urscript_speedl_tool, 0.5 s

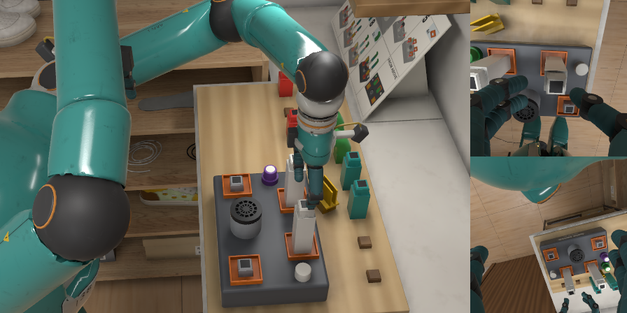R -181 629 698, 0 100 0, 14 0 99, 126, tips 0 -75 146, 12 74 147, -12 74 147. L 121 807 733, 0 100 1, 7 1 -100, 44, tips 0 31 146, 12 -30 147, -12 -30 147. Base. Camera 1030, 0 71 71, 100 0 0

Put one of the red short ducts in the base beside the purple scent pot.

speedl(in_tool([0.000, 0.000, 0.000, 0.00, 0.00, 0.00]), a=5) # right
rq_move(0) # right
set_thumb([0.000, 0.000, 0.000]) # right
set_index([0.000, 0.000, 0.000]) # right
set_middle([0.000, 0.000, 0.000]) # right
speedl(in_tool([0.020, -0.220, -0.024, 0.00, 0.00, 0.00]), a=5) # left
rq_move(165) # left
set_thumb([0.000, 0.000, 0.000]) # left
set_index([0.000, 0.000, 0.000]) # left
set_middle([0.000, 0.000, 0.000]) # left
set_base([0.000, 0.000, 0.000])
